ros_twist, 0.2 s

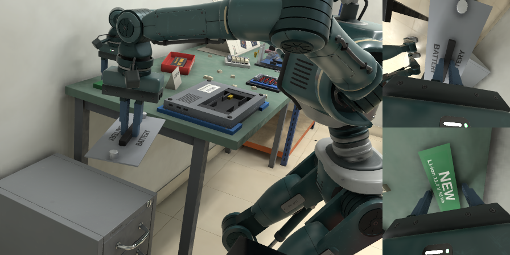R 630 -342 13, 0 1 -100, 90 -44 0, 74. L 517 262 107, 0 0 -100, 98 -18 0, 13. Base. Camera 454 1053 461, -7 -92 -39, -99 2 12

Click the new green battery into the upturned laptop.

right_twist: {linear: {x: -0.002, y: 0.001, z: 0.002}, angular: {x: 0.00, y: 0.00, z: 0.00}}
right_gripper: {position: 0.074}
left_twist: {linear: {x: 0.000, y: 0.000, z: 0.000}, angular: {x: 0.00, y: 0.00, z: 0.00}}
left_gripper: {position: 0.000}
cmd_vel: {linear: {x: 0.000, y: 0.000}, angular: {z: 0.00}}
